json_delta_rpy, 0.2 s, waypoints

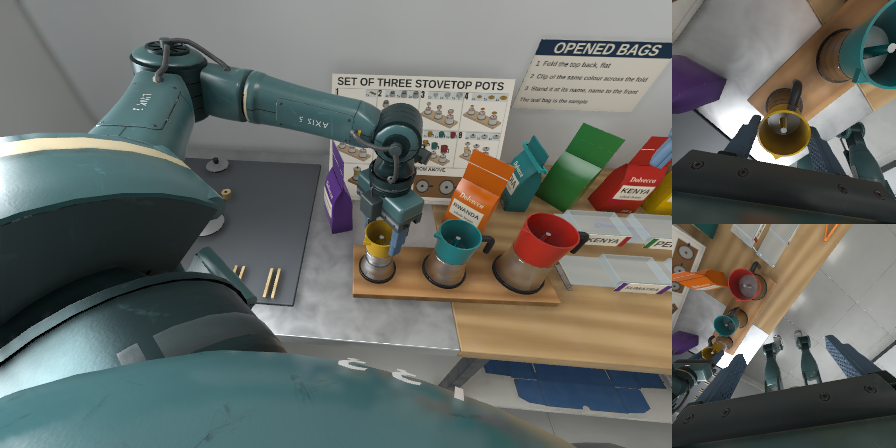R 478 -54 376, 0 0 -100, 0 -100 0, 110. L 399 250 121, 1 0 -100, -23 -97 0, 63. Base. Head 45 47. Camera 86 56 535, 48 48 -73, 71 -71 0

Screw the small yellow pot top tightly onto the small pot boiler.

{"right": {"position": {"x": -0.1, "y": -0.1, "z": 0.0}}, "left": {"position": {"x": 0.0, "y": 0.0, "z": -3.7}, "grip": 0.48}, "base": {"forward": -0.1, "left": 0.1, "turn_left": 0.0}}
